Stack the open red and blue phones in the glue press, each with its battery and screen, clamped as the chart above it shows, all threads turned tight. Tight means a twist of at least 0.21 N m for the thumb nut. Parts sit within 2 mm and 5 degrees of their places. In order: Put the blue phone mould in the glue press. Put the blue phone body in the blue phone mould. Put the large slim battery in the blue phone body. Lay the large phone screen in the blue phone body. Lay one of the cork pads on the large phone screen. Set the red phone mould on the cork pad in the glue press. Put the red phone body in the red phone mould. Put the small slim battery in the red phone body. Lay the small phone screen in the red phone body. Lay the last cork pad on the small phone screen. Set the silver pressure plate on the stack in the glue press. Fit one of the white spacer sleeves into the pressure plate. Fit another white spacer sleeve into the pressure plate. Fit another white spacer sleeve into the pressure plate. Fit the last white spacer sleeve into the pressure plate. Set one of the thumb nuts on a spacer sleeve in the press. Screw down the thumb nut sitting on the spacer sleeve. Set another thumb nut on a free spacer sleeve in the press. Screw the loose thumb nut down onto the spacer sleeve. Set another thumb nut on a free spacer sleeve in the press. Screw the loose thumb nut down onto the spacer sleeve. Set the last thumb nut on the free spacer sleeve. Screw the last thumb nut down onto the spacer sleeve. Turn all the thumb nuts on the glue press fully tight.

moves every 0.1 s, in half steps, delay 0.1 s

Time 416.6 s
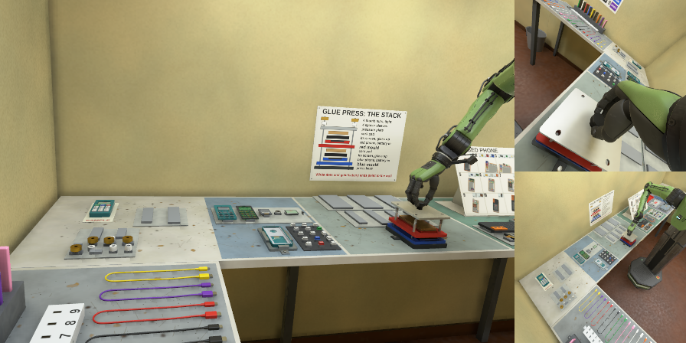C513 R641588556499600501403499476024t515527624i524566625m506566625r490543555e711493594

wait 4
R502500499
hold
hold
R499498498
hold
R499498498498500501500
hold
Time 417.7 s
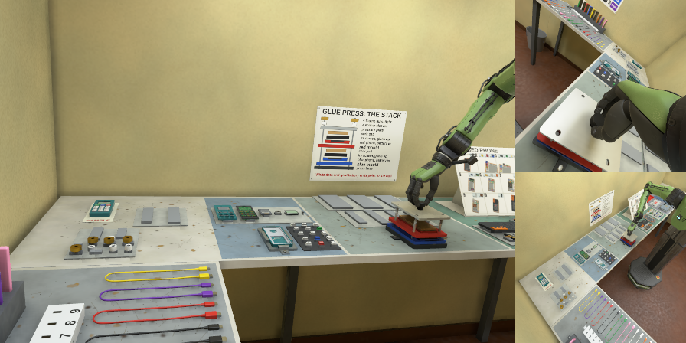C513 R641588556499600501403499476024t515527624i524566625m506566625r490543555e711493594

hold
hold
hold
R500500500
